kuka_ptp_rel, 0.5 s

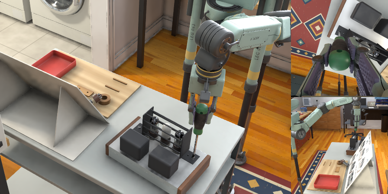R joints -54 120 83 71 62 105 -38, 765 126 226, 0 0 -100, 27 -96 0, 31. Torso joints 607. Base. Camera 1631 356 1037, -69 -32 -65, -45 89 4

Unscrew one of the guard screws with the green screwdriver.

PTP_REL {A1 -0.32, A2 -0.02, A3 -0.23, A4 0.33, A5 0.07, A6 0.21, A7 -63.11}
GRIP(18.8)
SET_torso({t1 0.9})
